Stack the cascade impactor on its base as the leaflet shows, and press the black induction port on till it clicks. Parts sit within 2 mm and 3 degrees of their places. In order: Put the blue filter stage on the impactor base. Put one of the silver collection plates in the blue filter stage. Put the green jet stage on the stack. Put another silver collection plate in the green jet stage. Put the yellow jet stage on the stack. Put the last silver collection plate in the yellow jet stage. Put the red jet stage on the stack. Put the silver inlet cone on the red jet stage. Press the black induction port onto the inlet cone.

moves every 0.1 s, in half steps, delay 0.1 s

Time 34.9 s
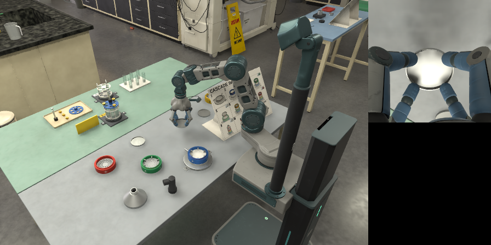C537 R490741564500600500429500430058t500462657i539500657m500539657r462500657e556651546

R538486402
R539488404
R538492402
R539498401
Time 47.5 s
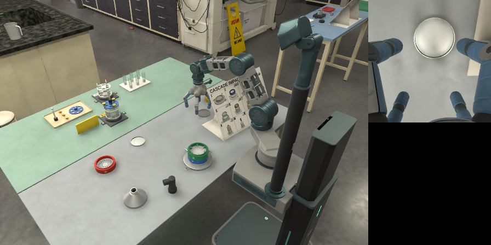C537 R518750615500600500488500401114t500433657i567500658m500566658r433500657e567658570

R533522514500496500500
R516512507
hold
hold
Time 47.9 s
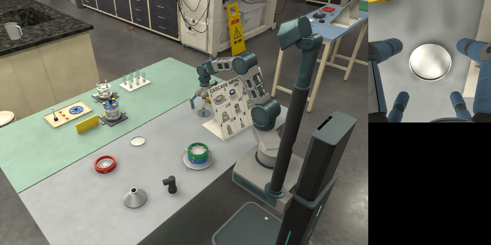C537 R524754618500600500491500400114t500433657i567500658m500566658r433500657e569658572

hold
R500512500t500512500i488500500m500489500r512500500
R500524500m500488500
R500528500t500512500i489500500m500489500r512500500
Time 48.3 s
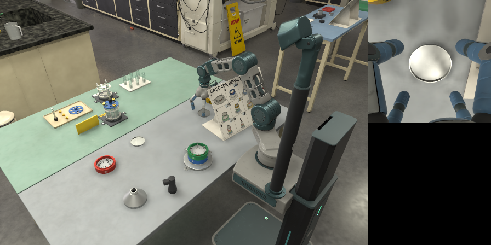C537 R524756618500600500491500400105t500439657i562500658m500562658r438500658e569658572

R500524500t500512500i488500500m500488500r512500500
R502518499t500512500i488500500m500488500r512500500
R501512502t500512500i488500500m500488500r512500500
Rt500512500i488500500m500488500r512500500
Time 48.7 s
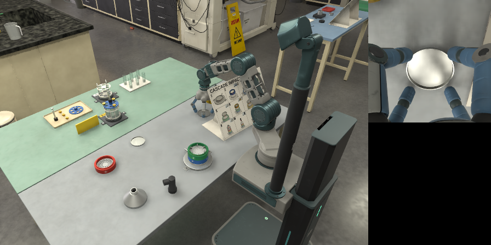C537 R524761618500600500490500400075t500454657i548500658m500548658r452500658e568660573

R500500500t500511500i487500500m500487500r512500500
Rt500503499i494500498m500493498r506500498
Rt500506498i488500497m500488497r511500497
Rt500507497i489500496m500489496r510500496
Rt500508498i488500497m500487497r511500497
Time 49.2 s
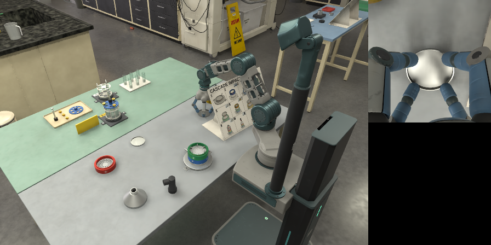C537 R524761618500600500490500400057t500463657i539500657m500539657r462500657e568660573

R500494500t500509498i486500496m500486496r513500496
R497482497i485500496m500485496r514500496
R488466492t500510497i484500495m500484495r515500495
R476454484t500511496i483500494m500482494r517500494
R466458479t500512496i481500494m500481494r518500494
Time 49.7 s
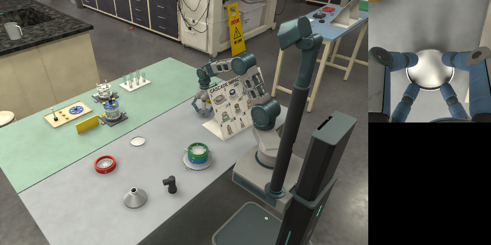C537 R523757617500600500490500400057t500463657i539500657m500539657r462500657e568659572

R465470477
R477486485
hold
hold
